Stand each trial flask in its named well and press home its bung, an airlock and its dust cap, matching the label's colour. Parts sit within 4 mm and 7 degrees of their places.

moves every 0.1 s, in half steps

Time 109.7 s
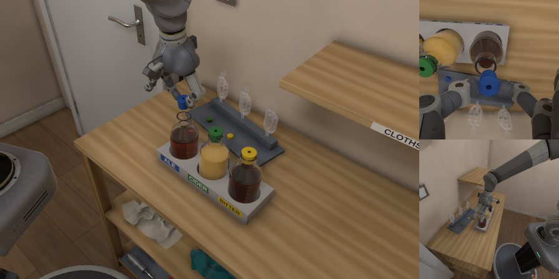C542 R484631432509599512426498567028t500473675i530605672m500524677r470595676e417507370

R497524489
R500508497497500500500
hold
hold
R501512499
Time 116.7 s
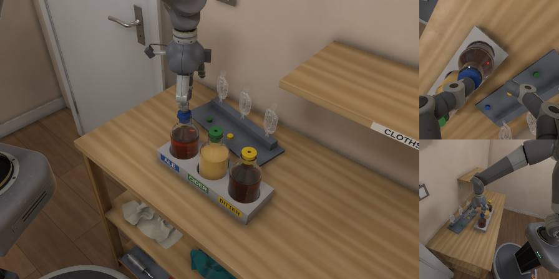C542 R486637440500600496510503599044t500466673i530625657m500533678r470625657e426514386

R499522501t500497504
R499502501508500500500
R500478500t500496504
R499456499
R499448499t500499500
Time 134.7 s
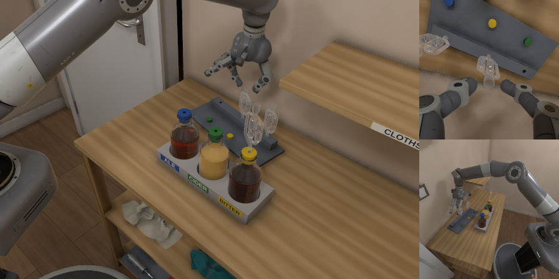C542 R532644471502599511413497549034t500470676i530625657m500527678r470624657e461548399

R500524500
R501514499
hold
hold
hold
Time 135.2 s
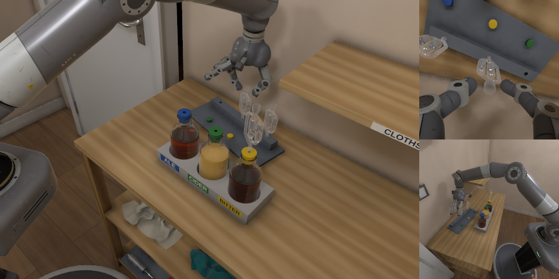C542 R532646471502599511413497549034t500470676i530625657m500527678r470624657e461549399

Rt500505500m500495500
Rt500506500
R499500501m500495500
Rt500506500m500495500
Rt500506500m500495500
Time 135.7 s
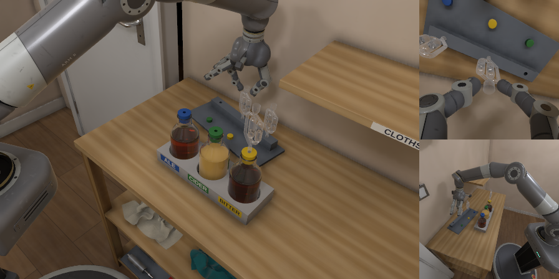C542 R532646471502599511413497549021t500476676i530625657m500521678r470624657e461549399

Rt500506500m500495500
Rt500506500m500494500
Rt500506500m500494500
Rt500501499m500498499
Rt500510496i500497502m500484493r500497503
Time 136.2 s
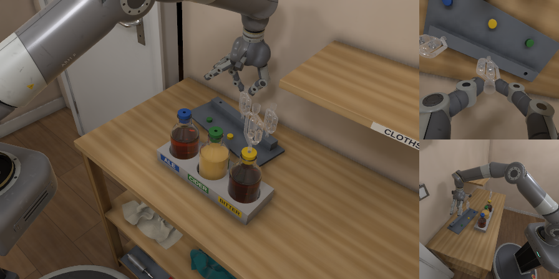C542 R532646471502599511413497549013t500481676i530625657m500517679r470624657e461549399

Rt500519490i500494505m500470484r500493506
Rt500526487i500493506m500462478r500493506
R500496500i500492506r500492506
R500482500i500492506r500492506
R501462499i500492506r500492506
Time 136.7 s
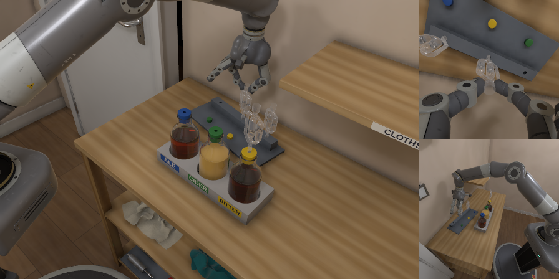C542 R532645471502599511413497549009t500483675i530615665m500516677r470615665e461549399

R500438494i500492505r500492505
R495422487i500492505r500492505
R488414472499498501500i500492505r500492505
R480412457499496501500i500492505r500492505
R476416444500496500500i500492505r500492504
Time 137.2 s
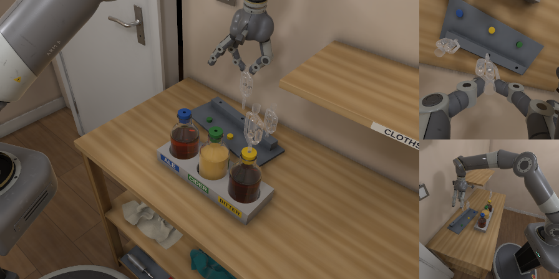C542 R529622464502599511412497547009t500483675i530602673m500516677r470602673e455538394

R473420438499496501500
R473424436499494501500
R473428433500494503500i500499500r500496501
R468432429500494503500
R467436424497494503500
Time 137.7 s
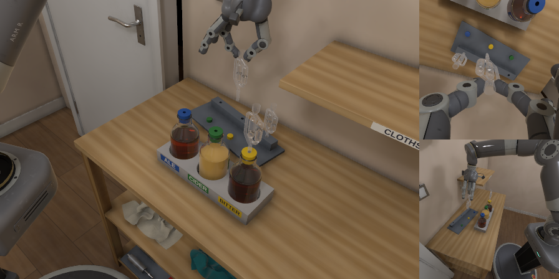C542 R521602445501599512409496542009t500483675i530598675m500516677r470594676e444522380

R465444420497492503500i500498501m500462479
R464454416499492504500
R462466409500494503500
R461480408499494501500
R461502413497494503500
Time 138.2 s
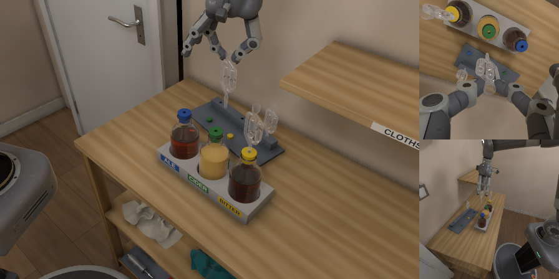C542 R512593424500599511407496537009t500483675i530596676m500516677r470594676e428510367

R465524423497494503500
R479536447
R489536473499498501500
R495522490
R499508499
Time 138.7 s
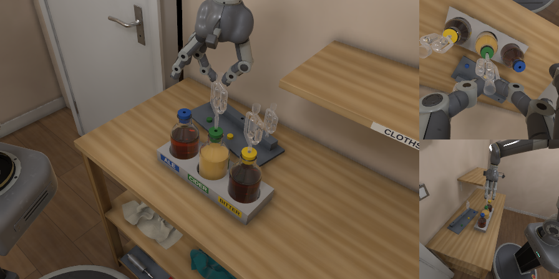C542 R507600412498599510406495534009t500483675i530596676m500516677r470594676e422508363

hold
hold
R500506503
R499512501
R499512501
